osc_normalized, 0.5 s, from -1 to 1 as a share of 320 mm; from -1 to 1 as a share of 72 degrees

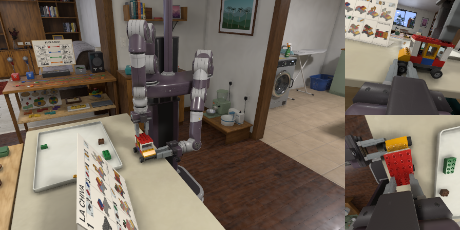R 236 -303 112, 0 0 -100, -3 -100 0, 38. L 326 -259 22, -1 -100 1, -100 1 -1, 27. Base. Camera 1192 -638 662, -80 43 -41, 47 88 1

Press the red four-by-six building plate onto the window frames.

[0.001, -0.001, 0.033, 0.000, 0.000, 0.000, 0.19, 0.001, -0.001, -0.001, 0.000, 0.000, 0.000, 1.00, 0.000, 0.000, 0.000]
